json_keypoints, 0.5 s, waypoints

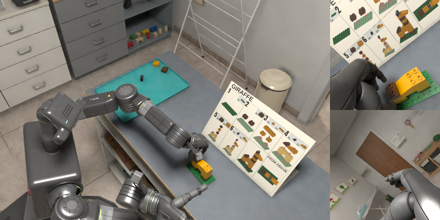R 451 -447 423, 99 -11 6, -12 -99 10, 96, tips 15 -12 123, 21 106 124, 4 106 125, -13 107 122, -28 104 102. L 599 -107 95, -2 -2 -100, -96 -27 2, 29, tips 15 -16 124, 15 -77 125, 7 -43 74, -10 -41 66, -22 -39 60. Base. Camera 220 -716 1174, 24 62 -75, 94 -35 0
{"right": {"points": [331.9, -433.6, 416.0, 457.6, -389.4, 417.3, 444.3, -504.0, 429.4], "thumb": [14.9, -12.1, 123.1], "index": [21.1, 105.7, 124.2], "middle": [3.9, 106.3, 125.3], "ring": [-12.5, 106.7, 121.6], "little": [-28.1, 104.4, 102.2]}, "left": {"points": [601.5, -104.9, 214.7, 575.9, -113.3, 95.2, 622.8, -100.1, 94.2], "thumb": [14.7, -16.3, 124.0], "index": [14.9, -76.8, 125.5], "middle": [6.6, -43.2, 73.9], "ring": [-10.2, -40.7, 66.4], "little": [-21.5, -38.7, 59.5]}, "base": [0.0, 0.0, 0.000]}

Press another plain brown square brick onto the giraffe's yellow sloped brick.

{"right": {"points": [331.4, -433.3, 416.4, 457.1, -389.1, 417.6, 443.7, -503.7, 429.7], "thumb": [14.9, -12.0, 123.1]}, "left": {"points": [604.1, 86.9, 237.3, 604.9, 50.7, 120.3, 638.1, 87.1, 119.6], "thumb": [14.8, -16.3, 124.0], "index": [14.8, -76.7, 125.5], "middle": [6.6, -43.3, 74.0], "ring": [-10.2, -40.6, 66.5], "little": [-21.3, -38.8, 60.0]}, "base": [-0.1, 0.2, 0.000]}
